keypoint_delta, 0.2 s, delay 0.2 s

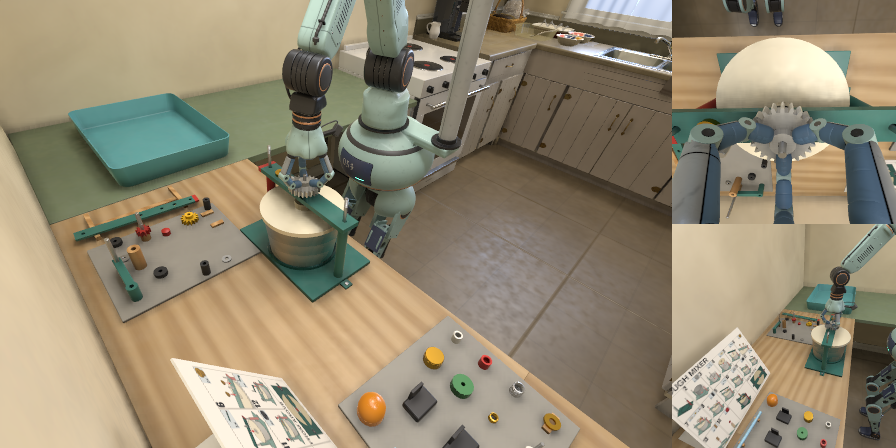R -41 452 673, -1 100 0, 21 1 -98, 23, tips 0 -21 132, 16 9 131, -17 10 132. Base. Camera 661, 5 64 76, 100 -7 0

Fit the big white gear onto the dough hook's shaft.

R500497500499501504501501496t500498500i502501500m499501500 B500500500
